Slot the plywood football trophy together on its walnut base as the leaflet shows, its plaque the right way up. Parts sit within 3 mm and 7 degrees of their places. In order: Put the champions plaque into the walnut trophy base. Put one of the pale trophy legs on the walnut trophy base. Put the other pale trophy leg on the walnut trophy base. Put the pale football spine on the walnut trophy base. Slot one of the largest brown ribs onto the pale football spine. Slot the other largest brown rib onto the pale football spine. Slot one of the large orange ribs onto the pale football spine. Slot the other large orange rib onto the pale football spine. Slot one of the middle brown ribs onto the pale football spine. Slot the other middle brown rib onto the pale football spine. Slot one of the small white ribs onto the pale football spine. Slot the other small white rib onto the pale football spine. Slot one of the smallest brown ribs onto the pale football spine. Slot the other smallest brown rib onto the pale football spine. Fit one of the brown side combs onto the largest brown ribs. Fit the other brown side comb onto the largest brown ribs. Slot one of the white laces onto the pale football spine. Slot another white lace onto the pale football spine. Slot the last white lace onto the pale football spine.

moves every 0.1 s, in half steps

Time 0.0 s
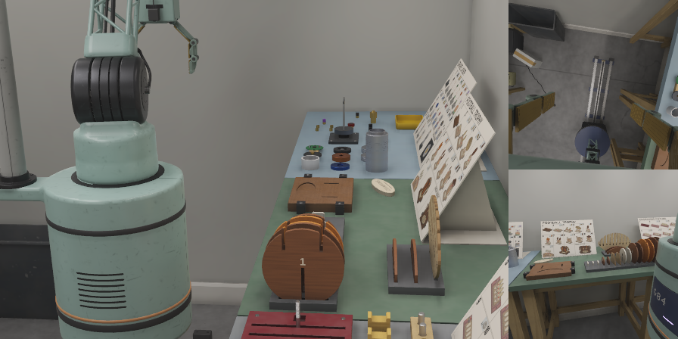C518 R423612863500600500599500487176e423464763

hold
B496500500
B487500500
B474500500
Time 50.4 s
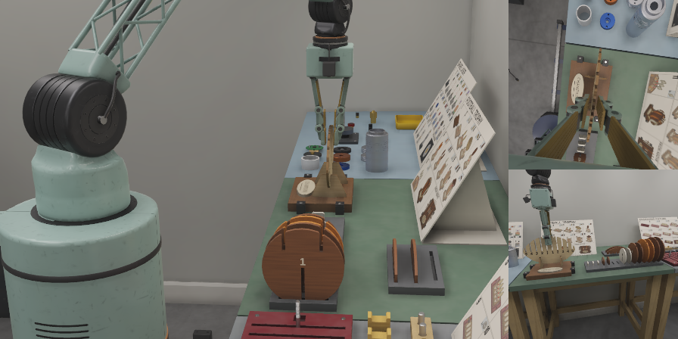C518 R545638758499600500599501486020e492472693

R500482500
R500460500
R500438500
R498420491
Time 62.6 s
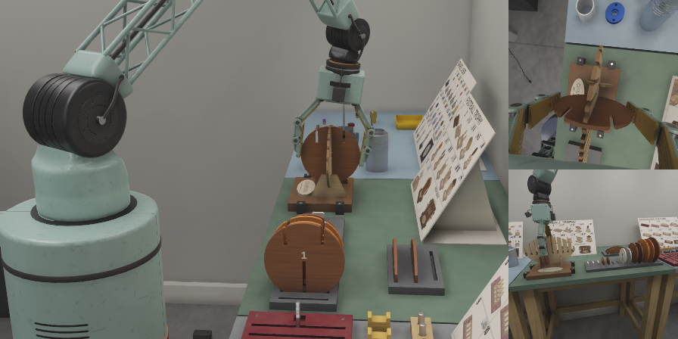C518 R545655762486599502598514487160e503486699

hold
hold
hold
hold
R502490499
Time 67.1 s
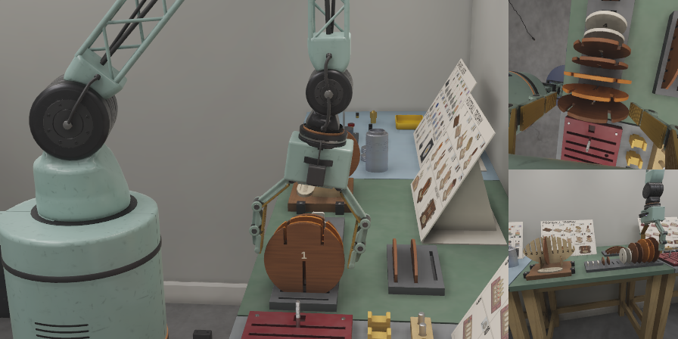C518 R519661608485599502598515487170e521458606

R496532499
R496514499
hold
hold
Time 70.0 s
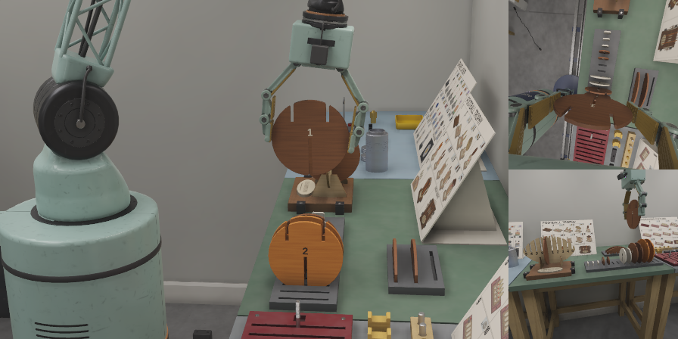C518 R525610644486599498598513486156e471431621

R519488610
R518486612
R518486612
R519486610
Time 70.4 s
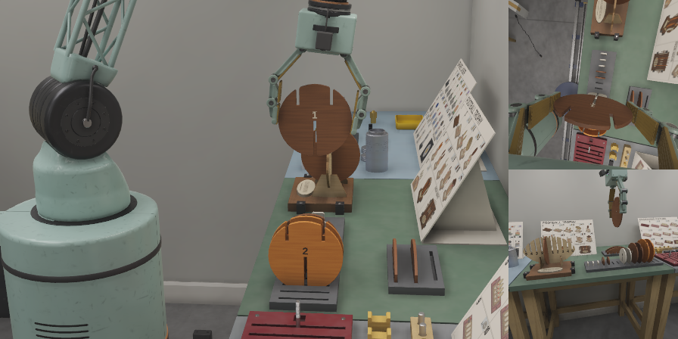C518 R529607668486599499598513486156e473433632

R519488610
R518488612
R518488612
R519486610
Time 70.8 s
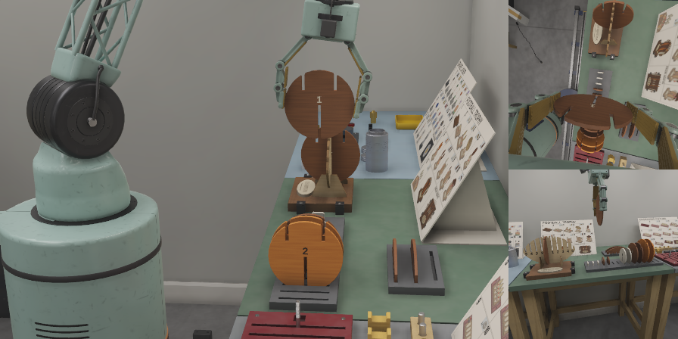C518 R534603692486599499598514486156e476437643

R519486610
R518488612
R518488612
R518488612
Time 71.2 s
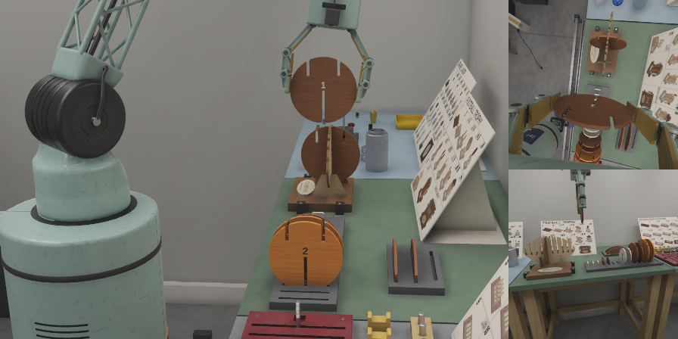C518 R538600715486599499598514486156e479443655

R519488610
R519490610
R518490612
R516502605
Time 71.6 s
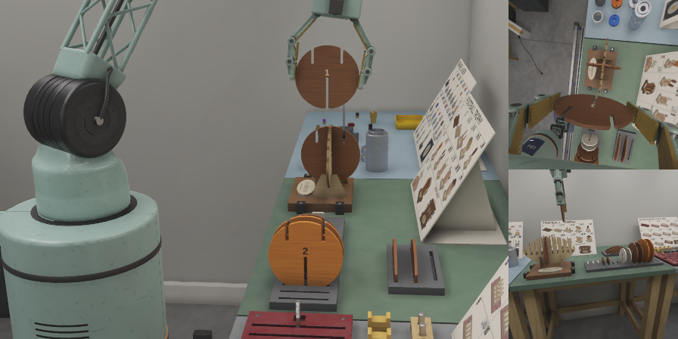C518 R542597739486599500598514486156e483451668

R514524590
R511546567
R508564541
R503566521
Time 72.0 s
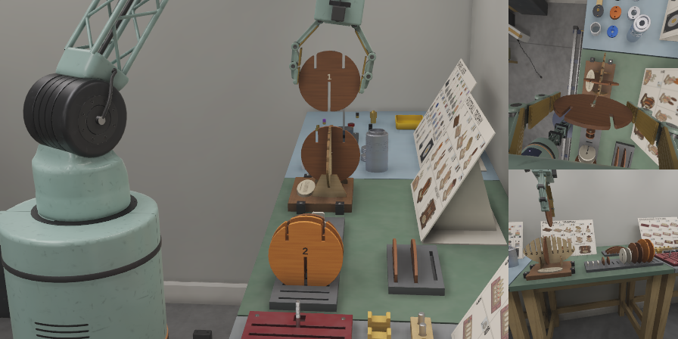C518 R544605754485599499598514487156e488460680

R502550509
R499528502
hold
hold
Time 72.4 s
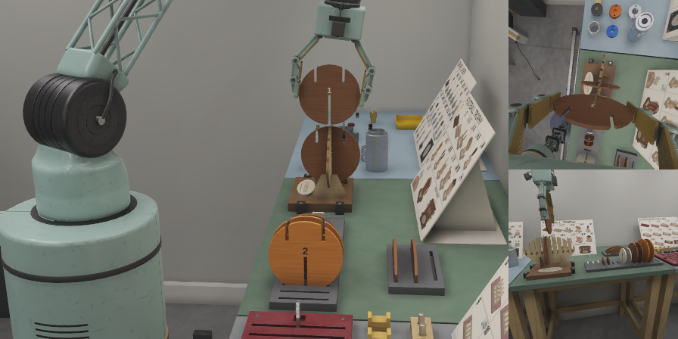C518 R544613755486599502598514487156e490462681

hold
R502508501
R502516501
R500522500
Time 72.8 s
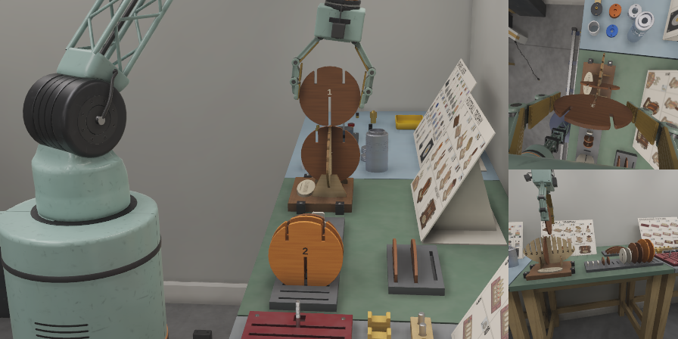C518 R544614755486599501598514487156e491463682

R501526498
R500538500
R500552500
R500562500
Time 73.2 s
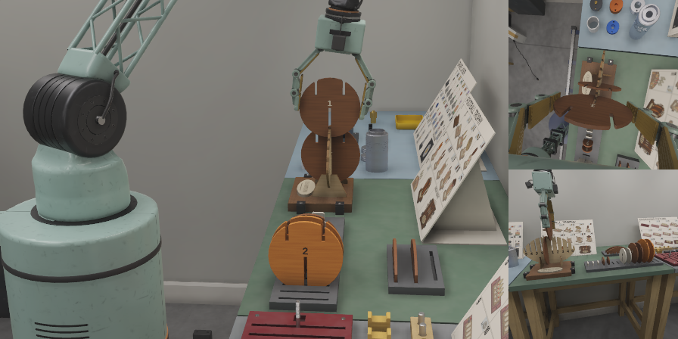C518 R544623755486599501598514487156e493467685

R500564500501500498500
R500564500
R500564500
R500568500
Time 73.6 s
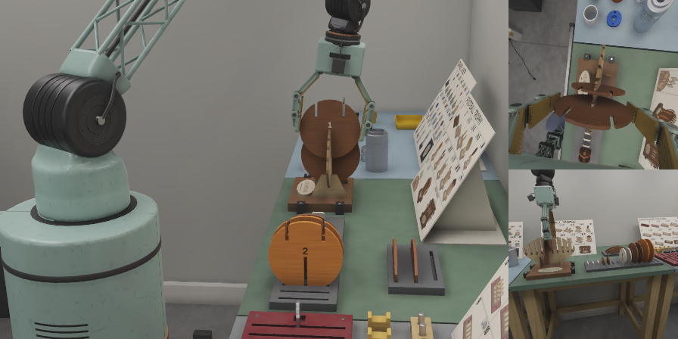C518 R545637755486599501598514487156e498474690

R500566500
R500564500
R500558500
R500542500
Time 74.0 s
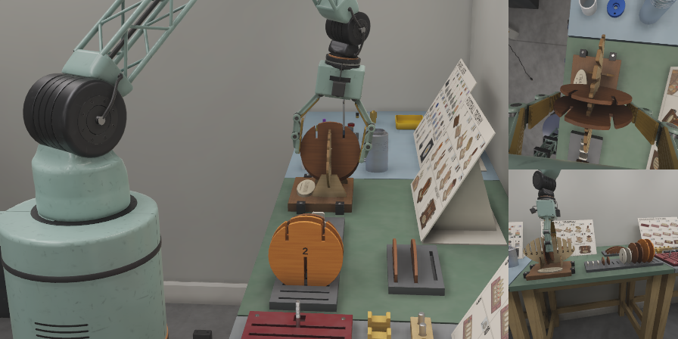C518 R545652755486599501598514487156e502481694

R501526498
hold
R500504500
hold
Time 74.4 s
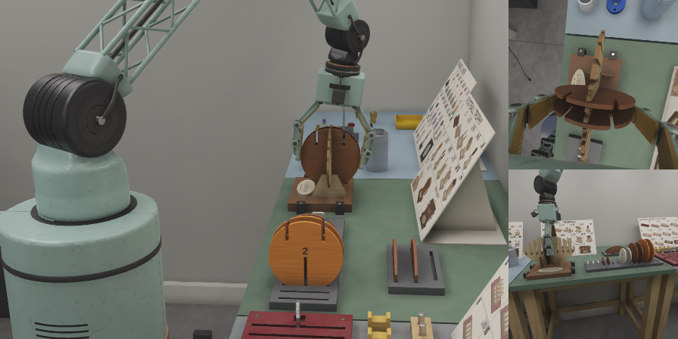C518 R545655755487599502598514487157e503483695

hold
R500500500
hold
hold
hold
R500500500500500500513
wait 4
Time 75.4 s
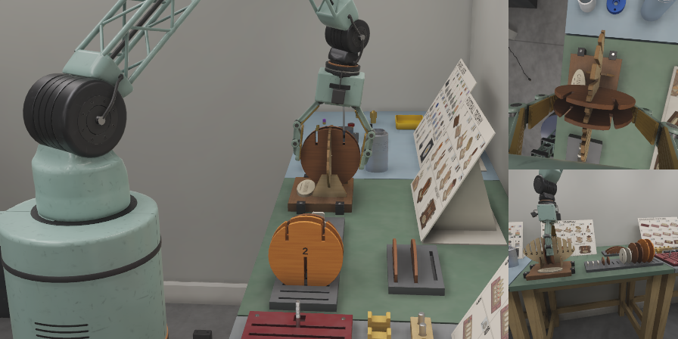C518 R545655755487599501598514487157e503483695

hold
hold
hold
R500496500
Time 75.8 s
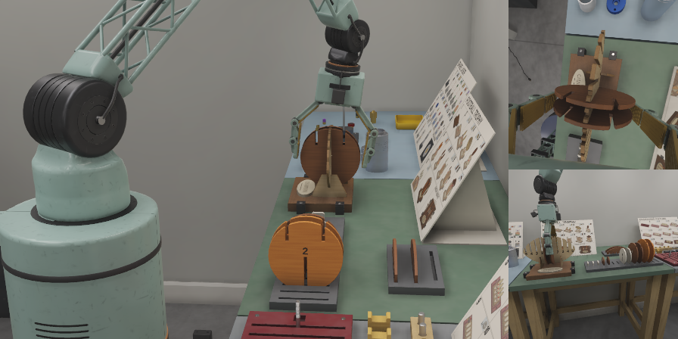C518 R545655755486599501598514487170e503483695

R502488501
R502472499
R507450498
R509426498
